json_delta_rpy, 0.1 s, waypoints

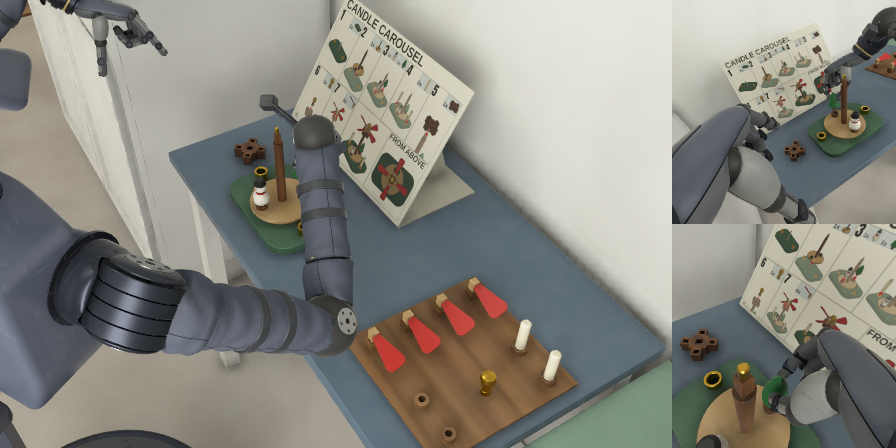R 623 -115 873, 1 43 -90, 100 -1 0, 7, tips 15 32 124, 16 63 125, 7 45 63, -10 42 56, -22 42 51. L 559 212 1029, -15 -40 -90, -74 66 -17, 72, tips 15 12 123, 15 -105 124, 6 -44 74, -10 -40 66, -21 -39 60. Base. Camera -324 -739 1838, 61 36 -71, 50 -87 -1

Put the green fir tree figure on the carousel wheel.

{"right": {"position": {"x": 0.2, "y": 0.4, "z": -0.6}, "rotation": {"roll": 0.1, "pitch": -0.2, "yaw": 0.0}, "grip": 0.00, "thumb": {"thumb_x": 2.0, "thumb_y": 11.0, "thumb_z": -3.0}, "index": {"index_x": 1.4, "index_y": -11.1, "index_z": -3.1}, "middle": {"middle_x": 0.0, "middle_y": 0.1, "middle_z": 0.0}, "ring": {"ring_x": -0.1, "ring_y": 0.2, "ring_z": -0.2}, "little": {"little_x": 0.3, "little_y": 0.0, "little_z": -0.1}}, "left": {"position": {"x": -0.1, "y": 0.1, "z": 0.3}, "thumb": {"thumb_x": -0.1, "thumb_y": -0.3, "thumb_z": 0.1}, "index": {"index_x": 0.3, "index_y": -0.2, "index_z": 0.5}, "middle": {"middle_x": -0.2, "middle_y": -0.1, "middle_z": -0.6}, "ring": {"ring_x": 0.0, "ring_y": -0.7, "ring_z": 0.5}, "little": {"little_x": 0.1, "little_y": -0.4, "little_z": 0.9}}, "base": {"forward": 0.2, "left": -0.1, "turn_left": 0.1}}
